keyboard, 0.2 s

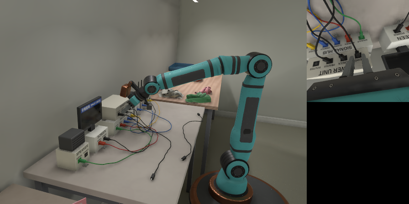R -146 463 1240, -65 74 17, -26 0 -97, 22. Camera 602, 1 31 95, 100 -4 0

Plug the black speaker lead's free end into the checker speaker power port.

> d24 r16 s16 q7
